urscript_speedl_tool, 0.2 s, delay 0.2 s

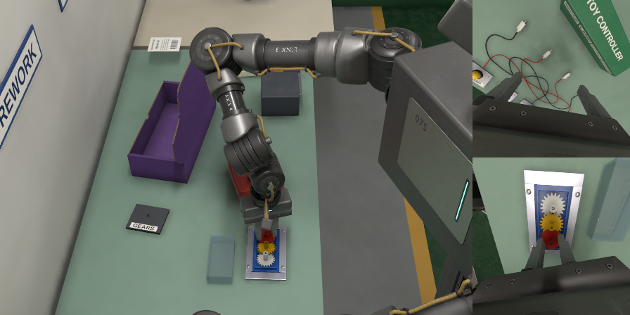R 21 1203 955, 0 100 0, -97 0 -22, 27. L -159 1098 488, 0 100 0, -52 0 86, 110. Camera 1240, -3 70 71, 100 4 0

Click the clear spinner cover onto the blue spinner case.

speedl(in_tool([-0.001, 0.001, -0.064, 0.00, 0.00, 0.00]), a=5) # right
rq_move(193) # right
speedl(in_tool([0.000, 0.000, 0.000, 0.00, 0.00, 0.00]), a=5) # left
rq_move(0) # left
